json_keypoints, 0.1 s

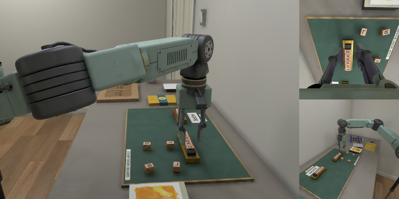R 756 54 894, 0 0 -100, -100 -5 0, 39. Base. Camera 629 -546 1226, 2 94 -35, 100 -2 -1
{"arm": {"points": [755.7, 54.2, 1013.7, 785.7, 55.9, 893.8, 726.7, 53.1, 893.6]}, "base": [0.0, 0.0, 0.000]}

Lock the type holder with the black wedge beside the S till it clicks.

{"arm": {"points": [737.1, 52.0, 1054.3, 785.3, 54.5, 934.5, 689.8, 49.9, 934.2]}, "base": [-0.1, 0.0, 0.000]}
